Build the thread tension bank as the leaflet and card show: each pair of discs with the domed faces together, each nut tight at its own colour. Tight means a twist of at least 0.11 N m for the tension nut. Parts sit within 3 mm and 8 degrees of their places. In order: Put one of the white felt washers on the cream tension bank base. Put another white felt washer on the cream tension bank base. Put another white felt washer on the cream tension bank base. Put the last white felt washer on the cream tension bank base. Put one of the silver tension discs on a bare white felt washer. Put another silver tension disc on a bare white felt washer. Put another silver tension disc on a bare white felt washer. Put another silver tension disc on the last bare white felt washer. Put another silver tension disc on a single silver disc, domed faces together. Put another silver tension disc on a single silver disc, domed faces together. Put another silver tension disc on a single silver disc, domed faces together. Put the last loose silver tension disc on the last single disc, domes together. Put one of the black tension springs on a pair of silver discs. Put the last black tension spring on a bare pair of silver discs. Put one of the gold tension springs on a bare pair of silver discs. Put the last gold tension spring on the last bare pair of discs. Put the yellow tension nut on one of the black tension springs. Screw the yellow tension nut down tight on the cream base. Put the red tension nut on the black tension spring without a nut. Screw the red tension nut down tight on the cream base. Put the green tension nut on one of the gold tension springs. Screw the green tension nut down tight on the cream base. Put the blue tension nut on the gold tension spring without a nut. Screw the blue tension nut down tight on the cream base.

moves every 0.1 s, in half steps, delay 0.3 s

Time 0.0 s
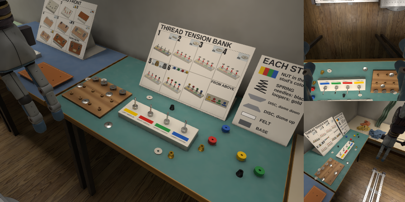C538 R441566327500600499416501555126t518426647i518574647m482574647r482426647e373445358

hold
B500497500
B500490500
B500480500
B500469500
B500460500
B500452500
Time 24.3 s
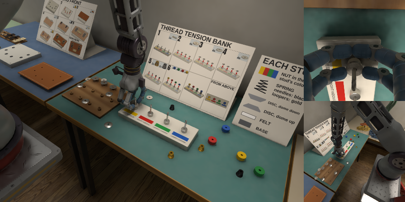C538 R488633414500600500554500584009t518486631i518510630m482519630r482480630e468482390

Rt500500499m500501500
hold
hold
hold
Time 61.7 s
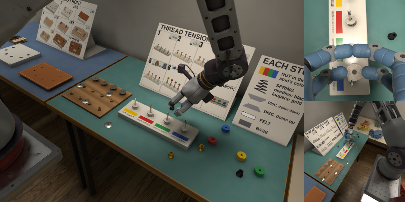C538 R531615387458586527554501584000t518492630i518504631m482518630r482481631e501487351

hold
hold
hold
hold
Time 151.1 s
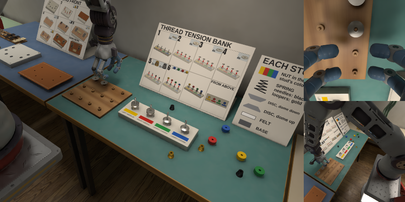C538 R457627453500600500554500584040t518473631i518528631m482527631r482473630e441483405

hold
hold
R500500500
R500502500
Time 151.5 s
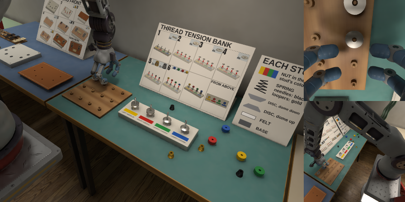C538 R457629454500600500554500584040t518473631i518528631m482527631r482473630e441486406

R500510500
R500520502
R500530502
R500534500
R500532500
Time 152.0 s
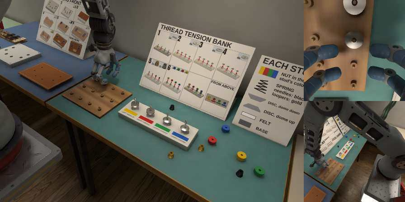C538 R457632454500600500554500584040t518473631i518528631m482527631r482473630e442488407

R500526500
R500514500
hold
hold
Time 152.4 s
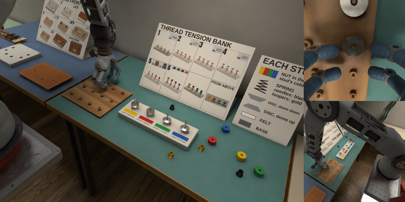C538 R457638454500600500554500584040t518473631i518528631m482527631r482473630e442493410

Rt500501500i500498500m500498500r500501500
Rt500505500i500495500m500495500r500505500
Ri500495500
Ri500495500m500495500r500505500
Rt500502500i500495500m500495500r500505500
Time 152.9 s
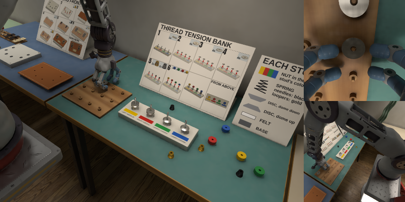C538 R457638454500600500554500584036t518474631i518526631m482525631r482474630e442493410

Rt500502500i500495500m500495500r500505500
Rt500503500i500495500m500495500r500505500
Rt500498500i500499500m500495500r500505500
Ri500501500m500495500r500505500
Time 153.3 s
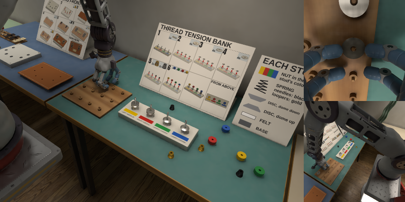C538 R457638454500600500554500584026t518478631i518520631m482519631r482481630e442493410

Rm500495500r500505500
Rm500495500r500505500
Rm500495500r500505500
Rm500495500r500505500
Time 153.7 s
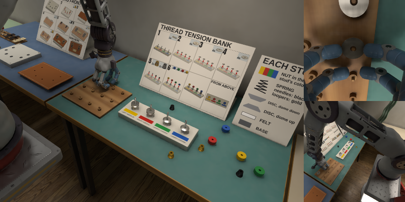C538 R457638454500600500554500584028t518476631i518520631m482514631r482486630e442493410

Rm500495500r500505500
Rm500495500r500505500
Rt500505499i500498499m500499499r500501499
Rt500508498i500494497m500496497r500503497
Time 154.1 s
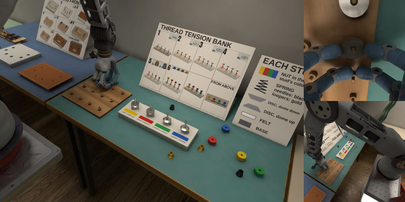C538 R457638454500600500554500584029t518476631i518521631m482508631r482492630e442493410

Rt500506500i500497500m500497500r500503500
Rt500504499i500498499m500498499r500502499
R500500500t500506498i500494498m500495498r500505498
R500494502i500493497
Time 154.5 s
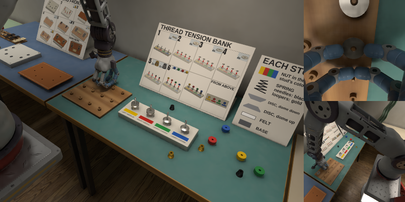C538 R457638454500600500554500584025t518480631i518521631m482506631r482493631e442493410

R500484500m500495497r500505497
R500466498
R505452495i500494497
R520440482
R536436468
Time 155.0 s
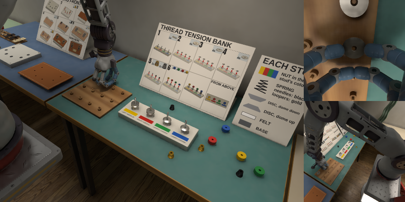C538 R457636454500600500554500584025t518480631i518521631m482506631r482494630e442490409

R554446450
R566462437
R575478430
R575486428
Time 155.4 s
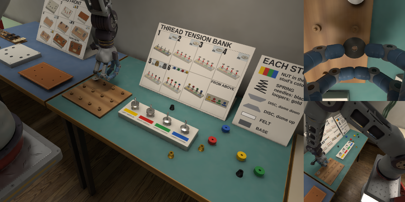C538 R462623449500600501554499584025t518480631i518521631m482506630r482494630e445480400

R577494426
R577498426
R579500429
R577500426
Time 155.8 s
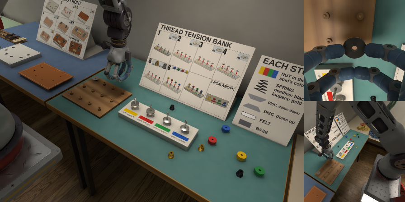C538 R480619432500600500554500584025t518480631i518521631m482506630r482494630e456474391

R577500426
R577500426
R575500428
R575500428
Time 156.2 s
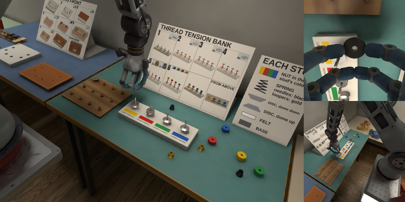C538 R496619417500600500554500584025t518480631i518521631m482506630r482494630e467473382

R575500428
R572500432
R563500441
R552500454
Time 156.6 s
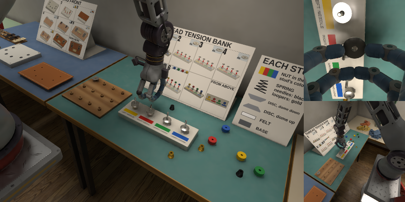C538 R510619404500600500554500584025t518480631i518521631m482506630r482494630e477473373

R536500466
R525500477
hold
R504500496
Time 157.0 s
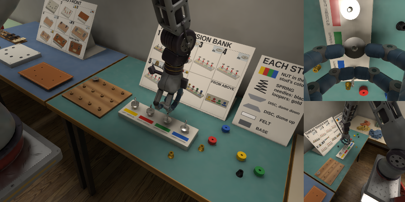C538 R524619391500600500554500584025t518480631i518521631m482506630r482494630e484475366

hold
R500500500
hold
R498506500
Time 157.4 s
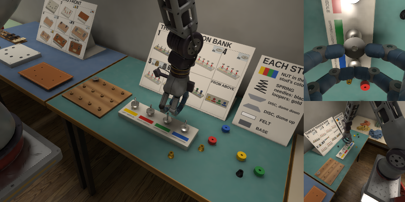C538 R525619390500600500554500584025t518480631i518521631m482506630r482494630e484475365

R498512498
R498516498
R500516498
R500514498
R500512500
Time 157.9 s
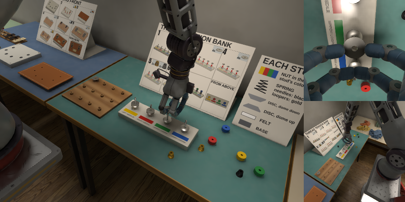C538 R525621389500600500554500584025t518480631i518521631m482506630r482494630e485476365

R500514500
R500520500
R500528500
R500532500
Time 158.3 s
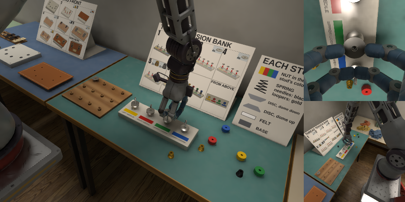C538 R525624389500600500554500584025t518480631i518521631m482506630r482494630e487478366

R500526500
R498518500t500504498i500495498m500497498r500503498
R500508500t500501499i500498499m500499499r500501499
Rt500499500i500501500m500501500r500499500
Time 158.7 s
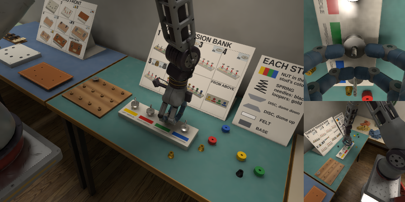C538 R525630389500600500554500584025t518480631i518521631m482506630r482494630e489483368

hold
Rt500499500i500502500m500501500r500499500
Rt500498500i500503500m500505500r500495500
Rt500496500i500506500m500512500r500488500
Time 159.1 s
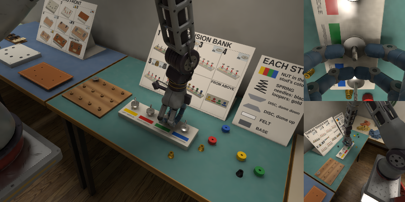C538 R525631389500600500554500584026t518480631i518522631m482507631r482492630e490483368

Rt500493500i500509500m500517500r500484500
Rt500492499i500510503m500516500r500485500
Rt500495499i500506501
Rt500499500i500502500
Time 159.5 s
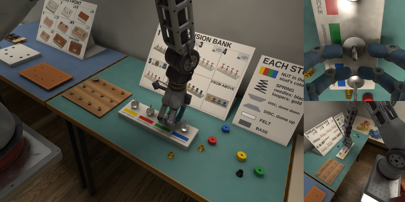C538 R525631389500600500554500584039t518474631i518529631m482520631r482480630e490483368

Rt500502500i500499498
Rt500502500i500498498
Ri500498499
Ri500497499
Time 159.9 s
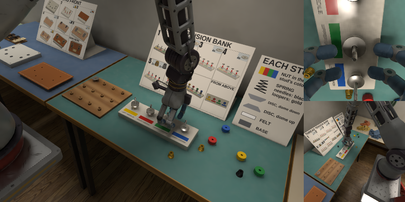C538 R525631389500600500554500584045t518471631i518532632m482527631r482473630e490483368

Ri500497500
Ri500497500
R500498500
R500484500
R498470502
R491454509
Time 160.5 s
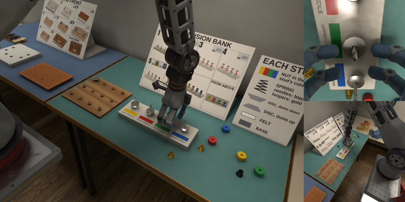C538 R525631389500600500554500584040t518473630i518528631m482527631r482473630e490483368

R480448520
R457452541
R437468559
R423482570
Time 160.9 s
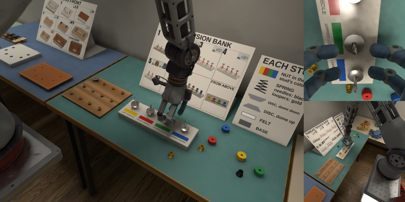C538 R524624391500600500554500584039t518473630i518528631m482527631r482473630e485477367

R423490570
R421496571
R421498571
R423500572
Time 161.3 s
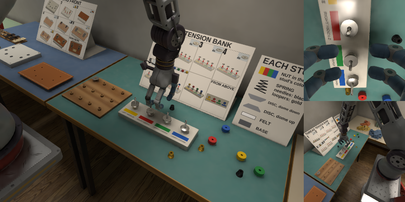C538 R508617405501600500554500584039t518473630i518528631m482527631r482473630e474472374

R423500572
R423500572
R421500571
R421500571
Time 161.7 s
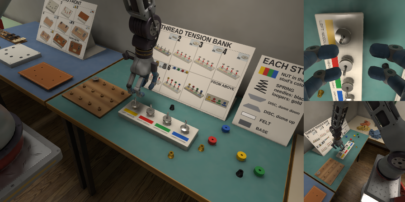C538 R492617420501600500554500584039t518473630i518528631m482527631r482473630e463472384

R423500572
R423502572
R421502569
R421504571
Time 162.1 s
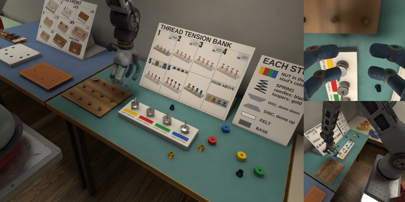C538 R475617435501600500554500584039t518473630i518528631m482527631r482473630e452473392

R423508572
R425518570
R432528563
R446538550
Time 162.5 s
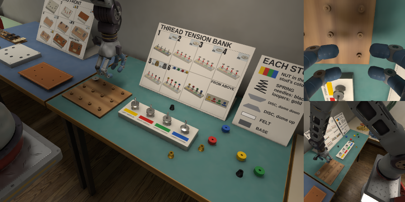C538 R458618450500600500554500584039t518473630i518528631m482527631r482473630e441477400

R464542534
R480538518
R491530507
R498516504
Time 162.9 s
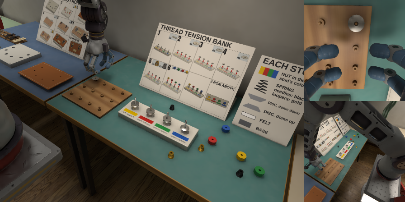C538 R447624460500600500554500584039t518473630i518528631m482527631r482473630e434485408

hold
hold
hold
R500508500
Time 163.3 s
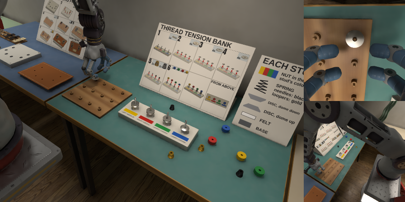C538 R445629462500600500554500584039t518473630i518528631m482527631r482473630e434488410

R500518502
R500530502
R500536502
R500534500
R500526500
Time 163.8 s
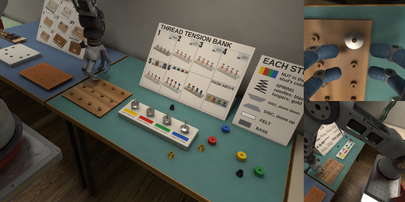C538 R445632462500600500554500584039t518473630i518528631m482527631r482473630e434491411

R500514500
hold
hold
Rt500501500i500498500m500498500r500502500
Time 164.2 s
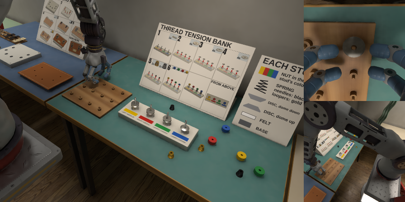C538 R445638462500600500554500584039t518473630i518528631m482527631r482473630e434495413

Rt500504500i500495500m500495500r500505500
Ri500495500m500495500
Rt500504500i500495500m500495500r500505500
Ri500495500m500495500r500505500
Rt500502500i500495500m500495500r500505500
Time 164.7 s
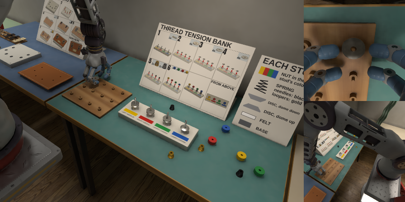C538 R445638462500600500554500584034t518475631i518525631m482525631r482476630e434495413

Rt500503500i500495500m500495500r500505500
Rt500499500i500500499m500495500r500505500
Rm500495500r500505500
Ri500501500m500495500r500505500
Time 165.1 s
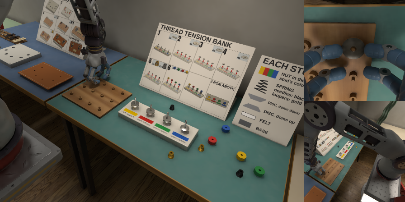C538 R445638462500600500554500584026t518478631i518520631m482518631r482482630e434495413

Rm500495500r500505500
Rm500495500r500505500
Rm500495500r500505500
Rm500495500r500505500
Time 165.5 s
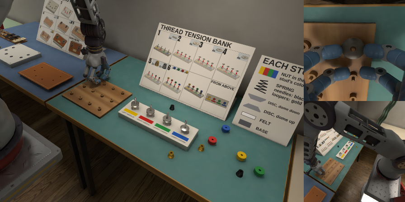C538 R445638462500600500554500584027t518477631i518520630m482513631r482487630e434495413

Rm500495500r500505500
Rt500505499i500497499m500498499r500502499
Rt500508498i500493497m500495496r500504497
Rt500504500i500497500m500497499r500503500
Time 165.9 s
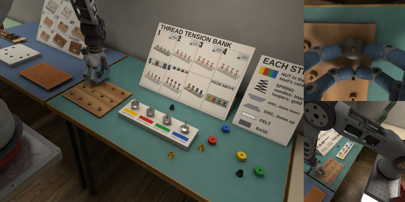C538 R445638462500600500554500584028t518477631i518521631m482507631r482493631e434495413

Rt500504499i500497499m500497499r500503499
R500500500t500506498i500494497m500494497r500506497
R500494500
R500484500
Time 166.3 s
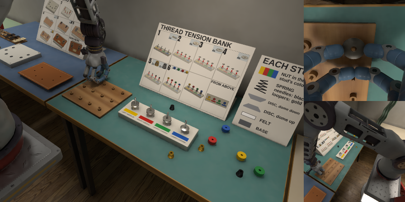C538 R445638462500600500554500584025t518479631i518520631m482507631r482494631e434495413

R502466500
R506452497
R520440482
R536438468
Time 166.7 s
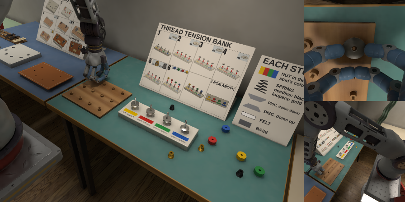C538 R445636462500600500554500584025t518480631i518521631m482506631r482494630e434492412

R554446452
R567462439
R576476434
R578488433
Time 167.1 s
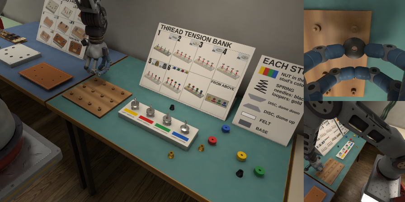C538 R451624457500600501554499584025t518480631i518521631m482506631r482494630e438482404

R579496431
R579498431
R579500431
R579500431
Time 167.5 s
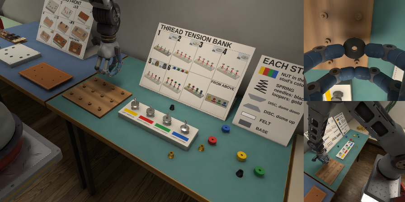C538 R469619442500600500554500584025t518480631i518521631m482506631r482494630e448476396

R578500433
R578500433
R579500431
R579498431
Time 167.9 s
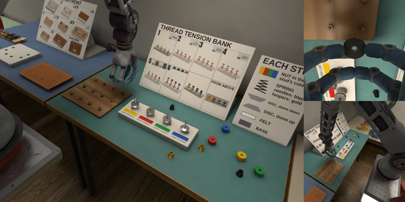C538 R483619429500600500554500584025t518480631i518521631m482506631r482494630e460474388

R578500433
R578500433
R579500431
R579500431
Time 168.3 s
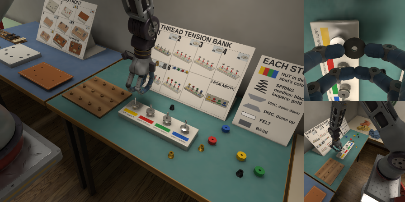C538 R502619413500600500554500584025t518480631i518521631m482506631r482494630e471474380

R578500433
R576500432500500500500
R576500432
R574500434
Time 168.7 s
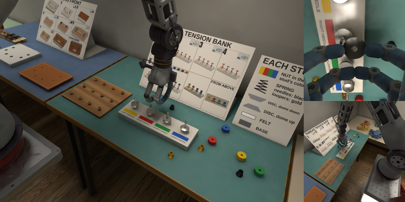C538 R519619398500600500554500584025t518480631i518521631m482506631r482494630e481475370

R565500445
R551500456
R536500468
R525500479
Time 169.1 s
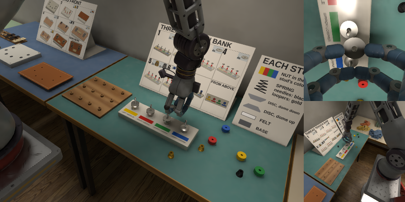C538 R535619385500600500554500584025t518480631i518521631m482506631r482494630e489477361

R511500489
R504500496
hold
hold
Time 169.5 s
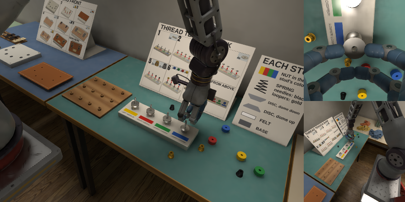C538 R540619380500600500554500584025t518480631i518521631m482506631r482494630e492479357

R498508500
R498514498
R498518498
R500514500
R500512500
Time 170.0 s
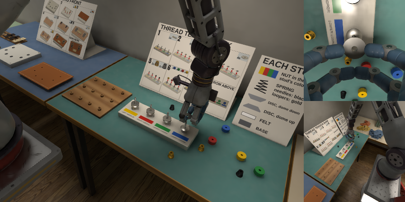C538 R540620380500600500554500584025t518480631i518521631m482506631r482494630e493479357

R500512500
R500516500
R500520500
R500528500t500505497i500494498
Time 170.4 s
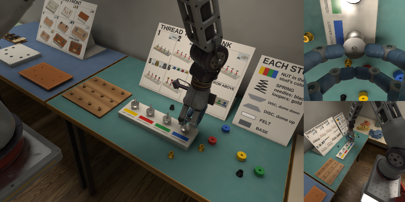C538 R540623379500600500554500584025t518480631i518521631m482506631r482494630e494481358

R500532500
R500526500
R500516500t500504498i500495498m500496498r500504498
R500508500t500501499i500498499m500498499r500501499
